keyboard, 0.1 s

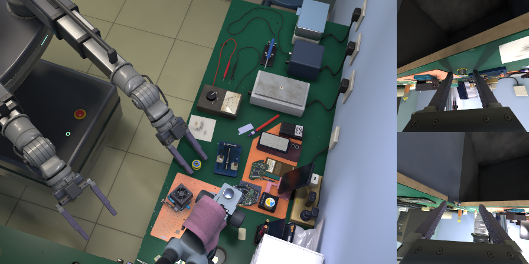R -221 1132 350, 58 57 -58, 70 0 71, 80. L 32 1141 531, 59 61 -53, 67 0 74, 49. Camera 1157, 3 87 48, 100 -3 0

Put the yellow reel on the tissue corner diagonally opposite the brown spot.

L> x32
